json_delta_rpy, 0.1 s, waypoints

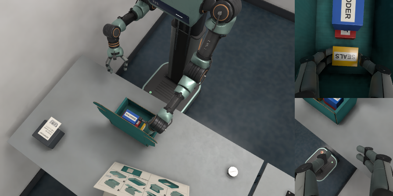R 380 -156 132, 35 33 -88, 71 -70 3, 64, tips 0 -41 145, 12 40 147, -12 40 147. L 538 171 24, 3 -34 -94, -100 -9 0, 54, tips 0 39 145, 12 -32 146, -12 -32 147. Base. Camera 807 449 1390, -28 -26 -92, -62 79 -3

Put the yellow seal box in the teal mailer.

{"right": {"position": {"x": -0.7, "y": 0.3, "z": 0.2}, "rotation": {"roll": -0.5, "pitch": 0.1, "yaw": 0.3}, "thumb": {"thumb_x": 0.0, "thumb_y": 0.3, "thumb_z": 0.0}, "index": {"index_x": 0.0, "index_y": 0.3, "index_z": 0.0}, "middle": {"middle_x": 0.0, "middle_y": 0.3, "middle_z": 0.0}}, "left": {"position": {"x": 0.1, "y": -0.5, "z": -1.3}, "rotation": {"roll": 0.1, "pitch": 0.0, "yaw": 0.2}, "grip": 0.42, "thumb": {"thumb_x": 0.0, "thumb_y": 1.2, "thumb_z": 0.1}, "index": {"index_x": 0.0, "index_y": -0.9, "index_z": 0.0}, "middle": {"middle_x": 0.0, "middle_y": -0.8, "middle_z": -0.1}}, "base": {"forward": -0.1, "left": 0.3, "turn_left": 0.0}}
